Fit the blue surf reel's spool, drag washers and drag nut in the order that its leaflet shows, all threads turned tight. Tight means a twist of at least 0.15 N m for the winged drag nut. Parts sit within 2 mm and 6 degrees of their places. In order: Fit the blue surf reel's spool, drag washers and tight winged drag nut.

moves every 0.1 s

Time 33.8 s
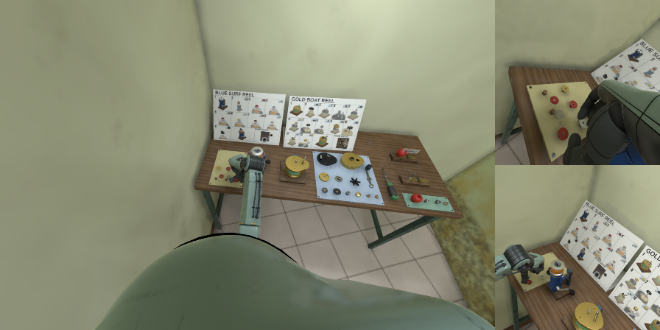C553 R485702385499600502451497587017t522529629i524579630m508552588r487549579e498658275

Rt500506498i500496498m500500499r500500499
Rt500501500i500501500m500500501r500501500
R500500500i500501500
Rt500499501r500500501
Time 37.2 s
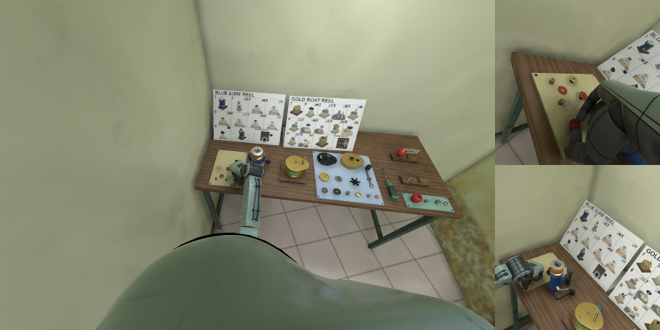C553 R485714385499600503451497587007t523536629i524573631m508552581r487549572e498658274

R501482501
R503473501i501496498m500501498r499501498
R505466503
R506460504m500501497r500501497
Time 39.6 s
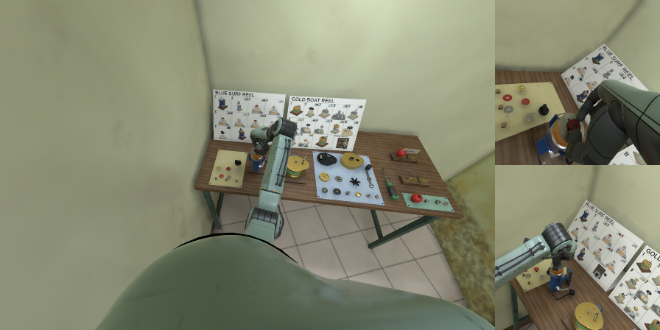C553 R512672402499600502451497587008t523536629i524573631m509554576r487552567e511645298

R499504500
hold
hold
hold
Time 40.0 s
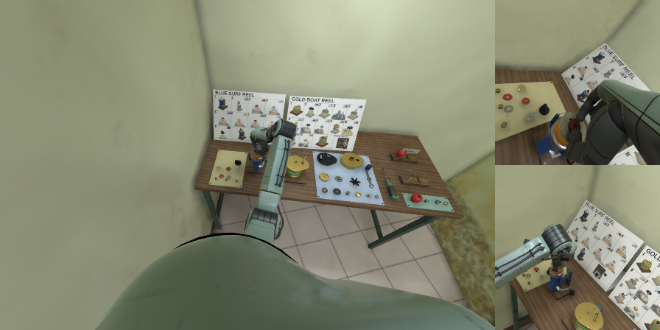C553 R512673402499600502451497587008t523536629i524573630m509554576r487552567e511645298

hold
Ri500497499
Rt500501500i500499500
Rt500499500i500501500
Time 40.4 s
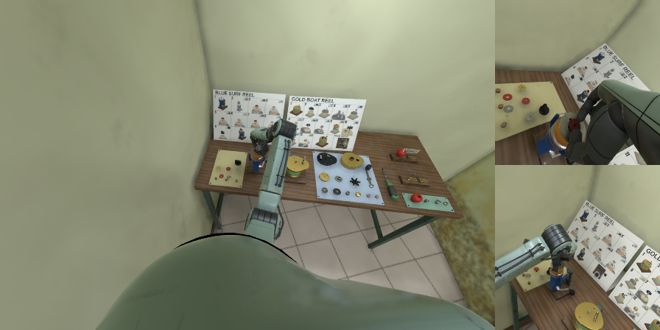C553 R512673402499600503451497587008t523536629i524573631m509554576r487552567e511645298

R500499500
Rt500498500
Rt500497500i500504500m500499503r500499502
Rt500495500i499507500m500499507r500498506
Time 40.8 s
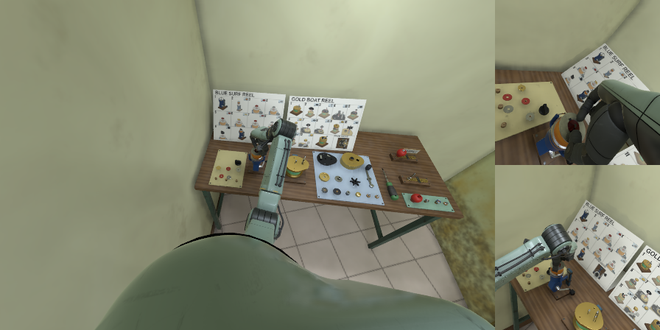C553 R512673402499600503451497587010t523535629i524574631m509554576r487552567e511645298

Rt500497500m500498509
Rt500499500m499500507r500499507
Rm499500506r500499506
Rr500499506
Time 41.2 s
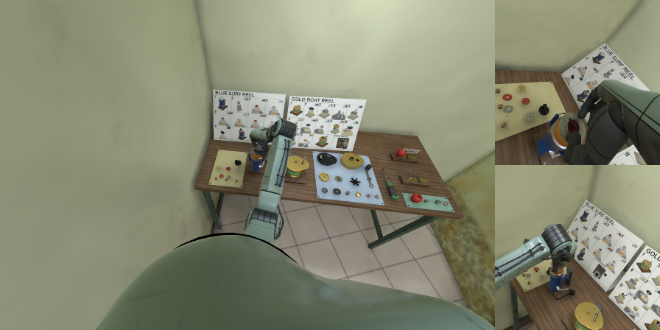C553 R512673402499600503451497587016t523531629i523581631m508552586r487549576e511645298

Rm500500503
R500499500
hold
hold
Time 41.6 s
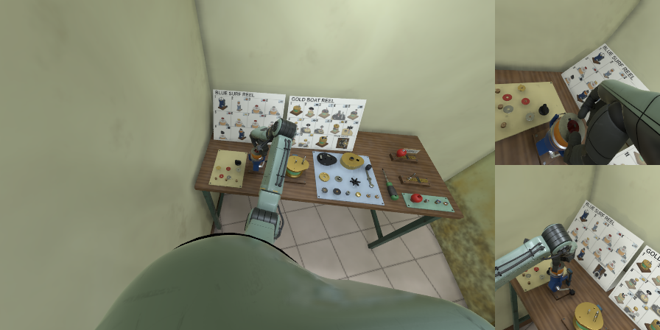C553 R512672402499600503451497587016t523531629i523581631m508552589r487549580e511645298

hold
R496492499
R491485497500499499500
R480487494501498498500
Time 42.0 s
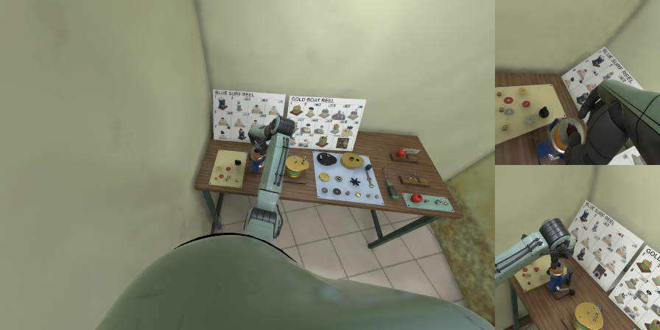C553 R509668401500600503450497587016t523531629i523581631m508552589r487549580e510645299

R469494491502497497500
R463509489503496495500
R462523489504496495500
R465532490503496496500
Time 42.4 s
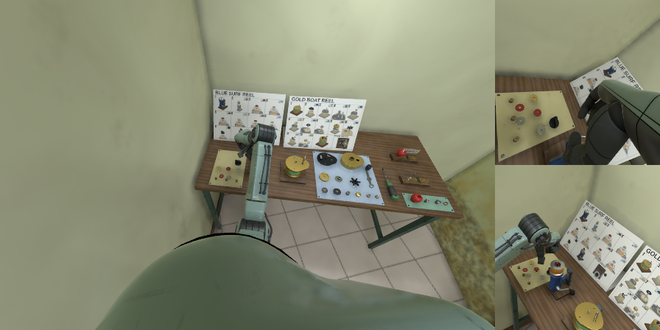C553 R496672397506600508446497584016t523531629i523581631m508552589r487549580e502650292

R470536492503496496500
R473539493503497497500
R475541492502497497500
R477540492502497497500
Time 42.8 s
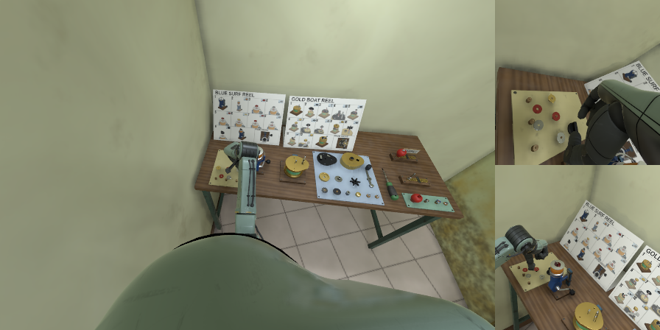C553 R482692393511599512441497580016t523531629i523581631m508552589r487549580e496655283

R479538494503498497500
R482533495503498498500
R485526495502498498500
R492514497
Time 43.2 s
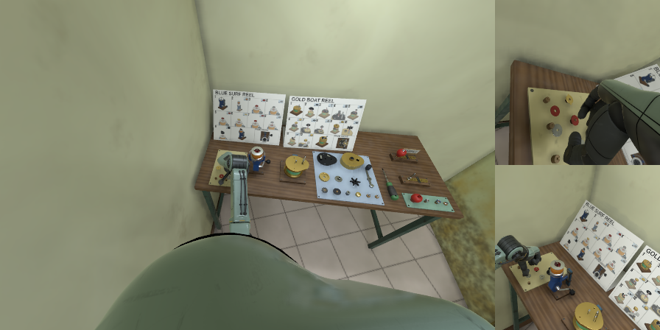C553 R474705391515598515438498579016t523531629i523581631m508552589r487549580e493657277

hold
hold
R500512500
R499525501
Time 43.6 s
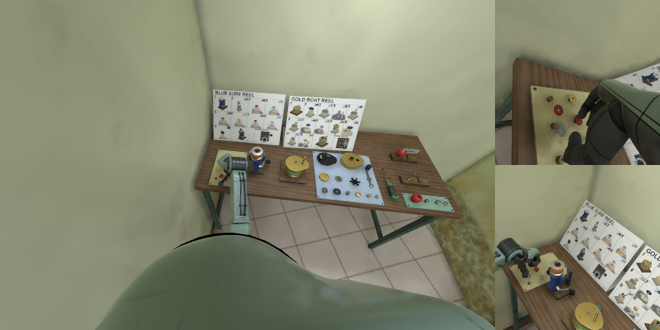C553 R474709391515598515438497579016t523531629i523581631m508552589r487549580e493658276

R499527501
R499521501
R500515500
R500509499
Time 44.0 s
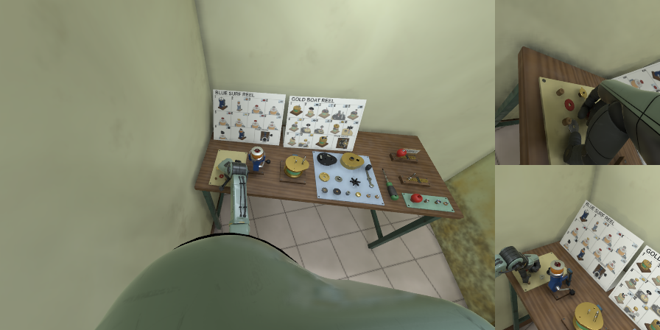C553 R474717392515598515438497579016t523531629i523581630m508552589r487549580e493658276

R500504499
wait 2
Rt499504500i500497500
Rt500505500i501495500
hold
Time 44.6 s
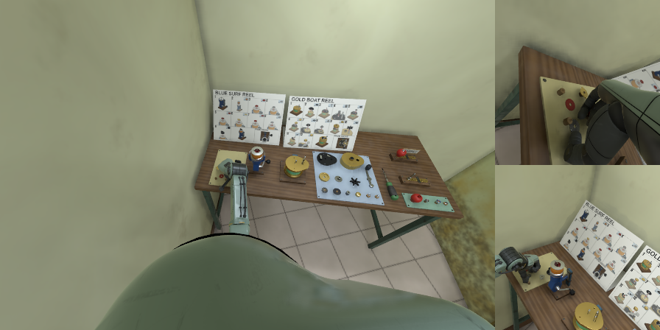C553 R474717392514598515438497579014t522533629i523580630m508552589r487549580e493658276

R500502500500499500500t500503500i501496500
Ri500496501
R501502500i500496501
Rt499498500i499501500
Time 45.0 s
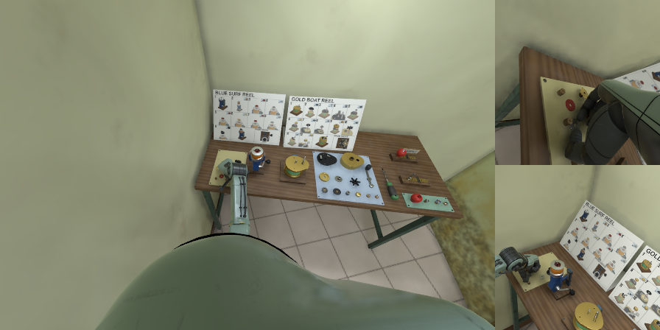C553 R474717392514598516438496578008t523536629i524575630m508552589r487549580e493658277

Rt500500499i500499499m500500499r500500499
Rt500503498i500497498m500500496r500500496
Rt500504499i501496499
Rm500500496r500500496
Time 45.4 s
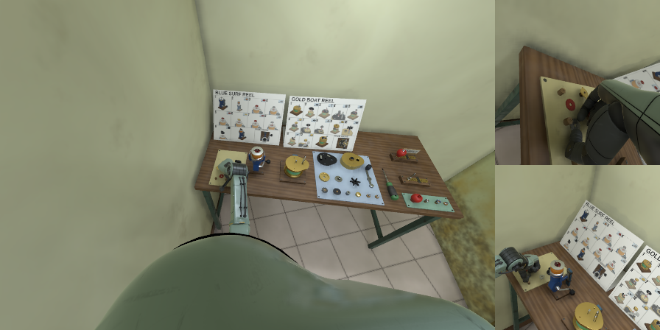C553 R474718392514598516438497578008t523536628i524575630m508552586r487549576e493658276

Rm500500496r500500497
Rm500500496r500500497
Rm500500496r500500497
Rm500500496r500501497
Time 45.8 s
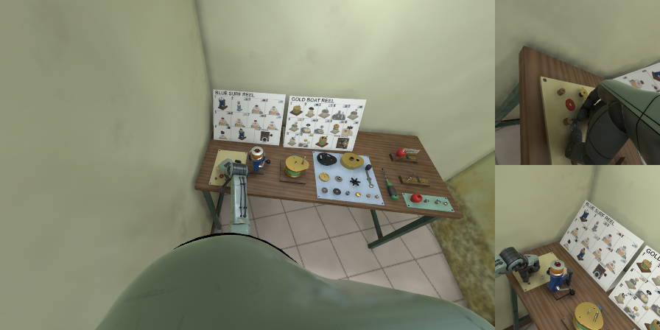C553 R474717392514598516438497578008t523536628i524575630m508552582r487549573e493658277

R501498500
R501491500m500500497r500501497
R502484500500503500500
R504480500500507500500i500495499m500501498r500501498
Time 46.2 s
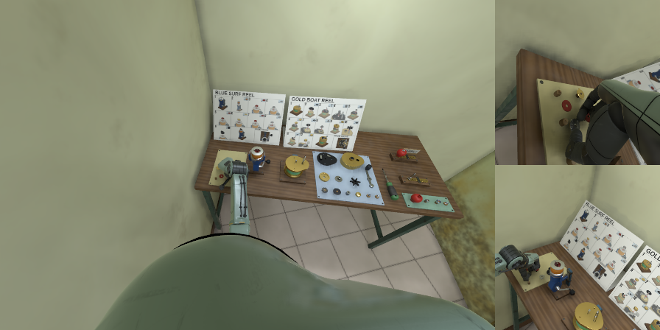C553 R474715391514598515438497579008t522536628i524574630m508552578r487550570e493658276

R506476501500511500500
R509472503500515500500m500502499r500502499
R511470504500517500500
R512470504500517500500
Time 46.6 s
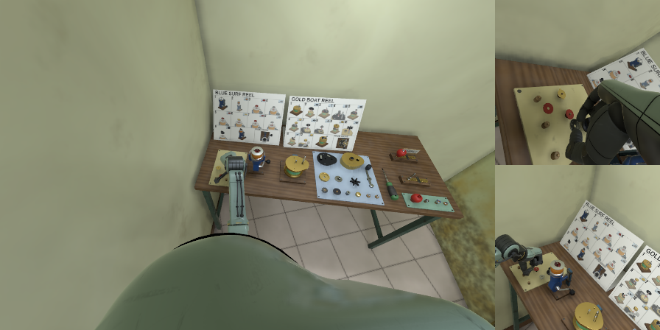C553 R479702392517598512458496590009t522536629i524574631m508554576r487552568e493658275

R512471503499517499500
R512471503499518499500
R513469504500518500500
R514466504500517500500
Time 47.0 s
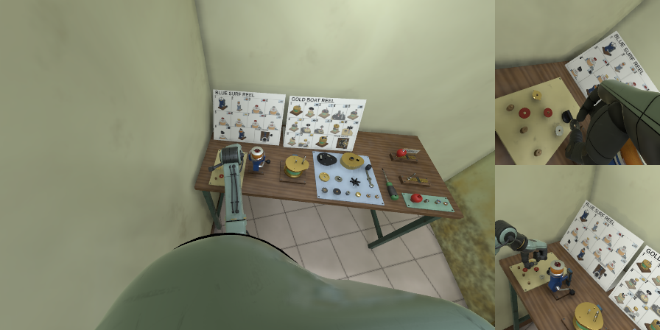C553 R484689394519598507483496599009t522536629i524574631m508554576r487552568e491657278

R516465504499517499500
R517468504499518499500
R517471505500518499500
R517476505500518499500
